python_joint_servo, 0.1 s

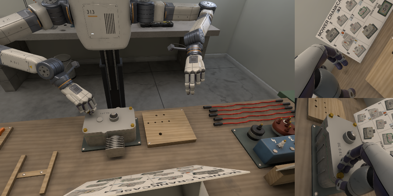R joints 73 51 -94 120 61 -42 18, 457 -85 115, 2 4 -100, 53 85 5, 18, tips 15 30 124, 24 63 125, 7 64 125, -10 40 66, -21 39 59. L joints 88 93 -99 127 52 -34 24, 489 361 218, 32 10 -94, -86 44 -25, 50, tips 15 -15 124, 24 -79 126, 6 -79 125, -10 -40 66, -21 -39 60. Torso joints 784. Base. Camera 991 80 604, -76 14 -63, 16 99 3
right.servo_j([1.274, 0.897, -1.647, 2.087, 1.057, -0.727, 0.311])
right.gripper.move(0.018)
right.move_thumb(0.015, 0.030, 0.124)
right.move_index(0.024, 0.063, 0.125)
right.move_middle(0.007, 0.064, 0.125)
right.move_ring(-0.010, 0.040, 0.066)
right.move_little(-0.021, 0.039, 0.059)
left.servo_j([1.528, 1.618, -1.723, 2.221, 0.900, -0.599, 0.421])
left.gripper.move(0.050)
left.move_thumb(0.015, -0.015, 0.124)
left.move_index(0.024, -0.079, 0.126)
left.move_middle(0.006, -0.079, 0.125)
left.move_ring(-0.010, -0.040, 0.066)
left.move_little(-0.021, -0.039, 0.060)
torso.move(0.784)
base.move(0.000, 0.000, 0.000)

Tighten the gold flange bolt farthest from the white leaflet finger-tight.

right.servo_j([1.268, 0.895, -1.654, 2.080, 1.054, -0.728, 0.309])
right.move_index(0.024, 0.063, 0.126)
right.move_middle(0.007, 0.063, 0.125)
left.servo_j([1.528, 1.614, -1.722, 2.219, 0.901, -0.602, 0.422])
left.move_index(0.023, -0.080, 0.126)
left.move_middle(0.006, -0.080, 0.125)
left.move_ring(-0.010, -0.040, 0.065)
left.move_little(-0.021, -0.039, 0.059)
